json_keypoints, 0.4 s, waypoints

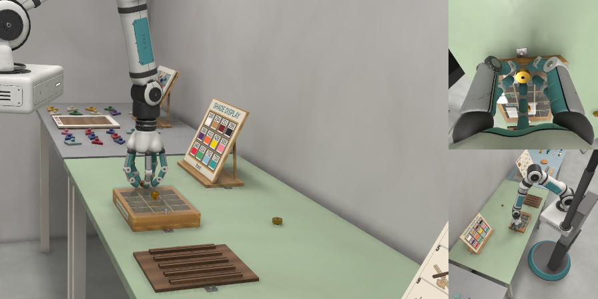R 379 274 919, 0 0 -100, 77 -64 0, 36, tips 0 -26 146, 25 -8 146, 15 21 147, -15 21 147, -25 -8 147. Base. Camera 515 -1425 1394, 5 98 -21, 100 -4 6
{"arm": {"points": [378.7, 274.3, 1039.2, 357.6, 291.7, 919.1, 400.6, 256.1, 919.3], "thumb": [0.0, -25.6, 146.5], "index": [24.7, -7.7, 146.1], "middle": [15.4, 21.1, 146.8], "ring": [-15.3, 21.0, 146.6], "little": [-25.4, -8.1, 147.0]}, "base": [0.0, 0.0, 0.000]}

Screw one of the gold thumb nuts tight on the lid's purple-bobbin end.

{"arm": {"points": [378.6, 274.6, 1039.2, 351.2, 269.5, 919.1, 406.9, 279.3, 919.3], "thumb": [0.0, -25.7, 146.5], "index": [24.5, -7.8, 146.1], "middle": [15.9, 21.8, 146.8], "ring": [-15.7, 21.6, 146.6], "little": [-25.1, -8.1, 147.1]}, "base": [0.0, 0.2, 0.000]}
